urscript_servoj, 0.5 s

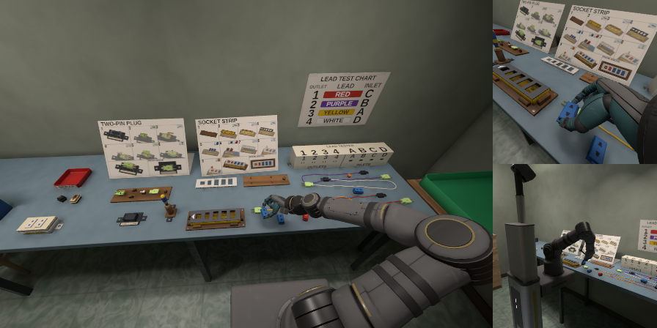R joints 80 55 67 130 -1 10 -30, 433 45 77, -11 57 -82, 98 19 0, 20, tips 13 16 104, 12 60 105, 5 38 53. Torso joints 526. Base. Camera 22 152 724, 73 -5 -68, -7 -100 0
servoj([1.3950, 0.9520, 1.1610, 2.2634, -0.0157, 0.1695, -0.5156])
rq_move(191)
set_thumb([0.013, 0.016, 0.104])
set_index([0.012, 0.060, 0.105])
set_middle([0.005, 0.038, 0.053])
set_torso([0.526])
set_base([0.000, 0.000, 0.0000])

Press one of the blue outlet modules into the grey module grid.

servoj([0.9519, 0.7821, 1.1391, 2.3212, 0.2158, -0.2021, -0.2770])
rq_move(239)
set_thumb([0.015, 0.043, 0.096])
set_index([0.017, 0.033, 0.095])
